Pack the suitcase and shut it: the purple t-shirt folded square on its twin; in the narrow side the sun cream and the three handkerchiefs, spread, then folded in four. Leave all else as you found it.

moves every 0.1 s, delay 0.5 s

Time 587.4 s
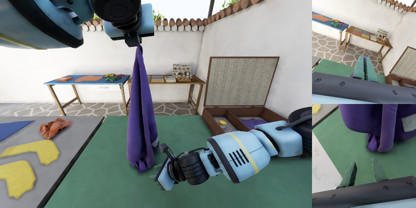C529 R490623311442575533553504585039e589545292 L478495351499526597600492504005e408501277 E500529

R481505502502515500500 L507507519
R482505503502515500500 L507507518
R484504504502514499500 L506506516
R486504503502514499500 L505506514
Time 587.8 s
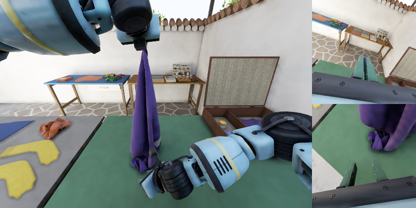C529 R481624308452578541570506571039e577551296 L482497360499526597600492504005e414504280 E500529

R489504502501515500500 L504504511
R493502501501511500500 L503502506
L501501502
hold
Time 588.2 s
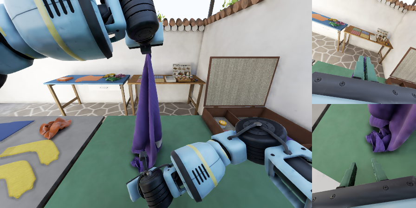C529 R473627309463577552584504554039e563557298 L484500368499526597600492504005e419506283 E500529

R500500500500500500500
hold
hold
hold
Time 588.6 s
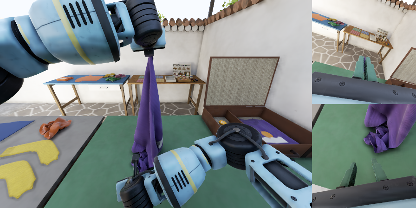C529 R468628310474576560593503537039e552561297 L486502373499526597600492504005e422508285 E500529

hold
hold
hold
hold
